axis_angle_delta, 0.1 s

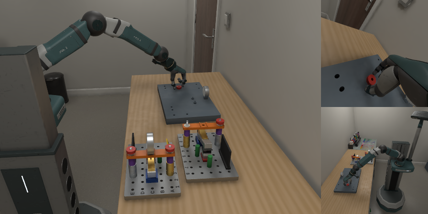R 406 -637 47, 1 -3 -100, 46 -89 3, 23, tips 15 21 124, 15 73 125, 6 44 74. Base. Camera -880 -467 596, 88 -5 -46, -6 -100 -2

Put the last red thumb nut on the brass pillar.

position: 0.0 0.0 0.0; rotation: -0.42 0.67 -0.61 0.1; gripper: 2.1; thumb: 0.0 0.2 0.0; index: 0.0 -0.2 0.0; middle: 0.0 0.0 0.0
base: 0.0 0.0 0.0
